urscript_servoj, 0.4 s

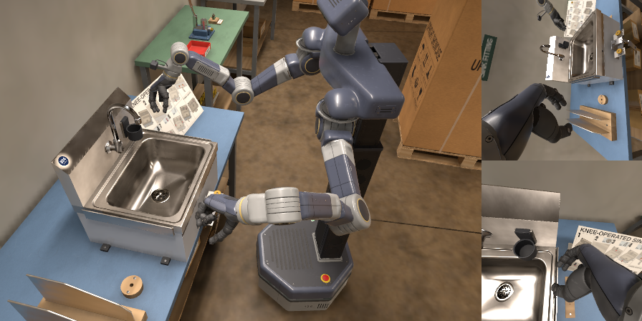R joints -2 66 -6 59 7 -97 54, 675 -116 1082, -2 49 -87, 77 -54 -32, 34, tips 15 22 125, 23 71 126, 6 71 125, -10 40 66, -21 39 60. L joints 83 82 -41 64 101 -93 -90, 458 562 1214, 54 20 -82, -47 88 -10, 37, tips 15 -21 124, 24 -73 125, 6 -73 125, -10 -41 66, -22 -39 60. Torso joints 631. Base. Camera 410 1069 1927, -4 -72 -69, -100 3 2
servoj([-0.0317, 1.1460, -0.1109, 1.0302, 0.1170, -1.6956, 0.9474]) # right
rq_move(165) # right
set_thumb([0.015, 0.022, 0.125]) # right
set_index([0.023, 0.071, 0.126]) # right
set_middle([0.006, 0.071, 0.125]) # right
set_ring([-0.010, 0.040, 0.066]) # right
set_little([-0.021, 0.039, 0.060]) # right
servoj([1.4566, 1.4257, -0.7239, 1.1165, 1.7602, -1.6289, -1.5726]) # left
rq_move(156) # left
set_thumb([0.015, -0.021, 0.124]) # left
set_index([0.024, -0.073, 0.125]) # left
set_middle([0.006, -0.073, 0.125]) # left
set_ring([-0.010, -0.041, 0.066]) # left
set_little([-0.022, -0.039, 0.060]) # left
set_torso([0.631])
set_base([0.000, 0.000, 0.0000])

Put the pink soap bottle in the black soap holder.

servoj([-0.0155, 1.1435, -0.0951, 1.0311, 0.1514, -1.7110, 0.8967]) # right
rq_move(162) # right
set_index([0.023, 0.072, 0.126]) # right
set_middle([0.006, 0.072, 0.126]) # right
servoj([1.4558, 1.4260, -0.7236, 1.1146, 1.7613, -1.6311, -1.5731]) # left
set_thumb([0.015, -0.020, 0.124]) # left
set_index([0.025, -0.073, 0.125]) # left
set_little([-0.021, -0.039, 0.060]) # left
set_base([0.000, 0.000, 0.0004])
